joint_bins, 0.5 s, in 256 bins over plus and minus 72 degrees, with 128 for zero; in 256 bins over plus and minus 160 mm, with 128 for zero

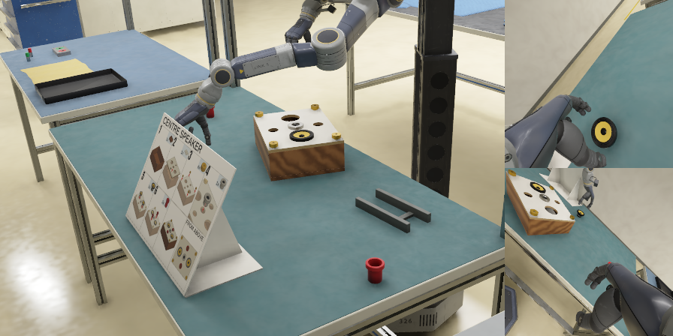R joints 85 58 -105 134 51 -65 11, 339 -150 1002, 0 0 -100, 76 65 0, 50, tips 14 14 124, 23 79 125, 6 80 125, -10 40 66, -22 39 59. L joints 46 69 -78 39 70 -44 -3, 673 437 929, -1 -1 -100, -100 -9 1, 82, tips 15 2 124, 24 -95 126, 6 -95 125, -10 -40 66, -22 -39 59. Torso joints 671. Base. Camera 356 2092 1630, 8 -90 -43, -100 -5 -8

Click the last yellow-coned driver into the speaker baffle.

128 128 128 128 128 128 128 134 128 128 128 128 128 128 128 128 128 128 128 128 128 128 128 121 126 132 115 131 133 120 219 128 128 128 128 128 128 128 128 128 128 128 128 128 128 128 128 128 128 128
